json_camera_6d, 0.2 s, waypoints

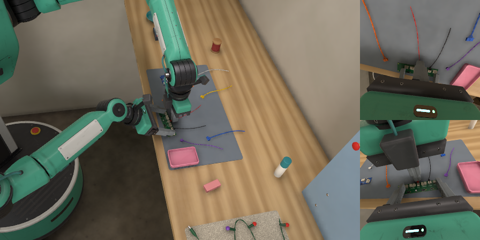R -46 4 1071, 74 15 66, 33 77 -54, 85. L -18 -8 1082, -11 61 79, 35 77 -54, 0. Camera 870, 10 -60 -79
{"right": {"position": [-0.046, 0.004, 1.071], "rotation": [0.589, -0.621, -0.517, 0.332, 0.770, -0.545], "gripper": 0.085}, "left": {"position": [-0.018, -0.008, 1.082], "rotation": [0.930, -0.213, 0.298, 0.348, 0.766, -0.540], "gripper": 0.000}}

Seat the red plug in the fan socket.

{"right": {"position": [-0.046, 0.010, 1.078], "rotation": [0.604, -0.611, -0.511, 0.328, 0.776, -0.539], "gripper": 0.085}, "left": {"position": [-0.026, -0.003, 1.084], "rotation": [0.931, -0.207, 0.302, 0.346, 0.768, -0.540], "gripper": 0.000}}
